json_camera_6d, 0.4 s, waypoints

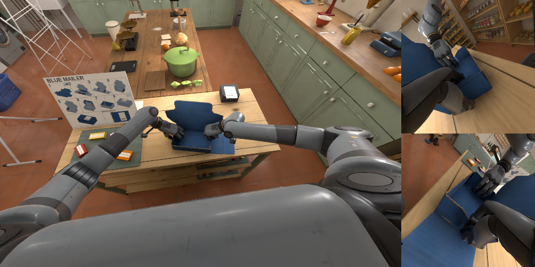R 59 27 795, 2 41 91, -99 -9 6, 0, tips 16 36 123, 24 48 124, 6 49 124, -13 50 120. L -153 31 789, 7 52 85, -100 -1 9, 29, tips 17 -33 124, 26 -78 125, 6 -80 124, -15 -79 121. Head -8 59. Camera 1493, 0 -52 -85
{"right": {"position": [0.059, 0.027, 0.795], "rotation": [-0.109, 0.909, -0.403, -0.994, -0.093, 0.058], "gripper": 0.000, "thumb": [0.016, 0.036, 0.123], "index": [0.024, 0.048, 0.124], "middle": [0.006, 0.049, 0.124], "ring": [-0.013, 0.050, 0.120]}, "left": {"position": [-0.153, 0.031, 0.789], "rotation": [-0.059, 0.853, -0.519, -0.996, -0.012, 0.093], "gripper": 0.029, "thumb": [0.017, -0.033, 0.124], "index": [0.026, -0.078, 0.125], "middle": [0.006, -0.080, 0.124], "ring": [-0.015, -0.079, 0.121]}, "head": [-0.140, 1.027]}

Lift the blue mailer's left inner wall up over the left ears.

{"right": {"position": [0.061, 0.034, 0.805], "rotation": [-0.107, 0.907, -0.406, -0.994, -0.088, 0.065], "gripper": 0.000, "thumb": [0.023, 0.074, 0.102], "index": [0.022, 0.027, 0.112], "middle": [0.006, 0.039, 0.117], "ring": [-0.013, 0.048, 0.119]}, "left": {"position": [-0.154, 0.030, 0.790], "rotation": [-0.059, 0.851, -0.522, -0.992, 0.009, 0.126], "gripper": 0.024, "thumb": [0.017, -0.039, 0.124], "index": [0.026, -0.078, 0.125], "middle": [0.006, -0.079, 0.125], "ring": [-0.015, -0.078, 0.121]}, "head": [-0.140, 1.027]}
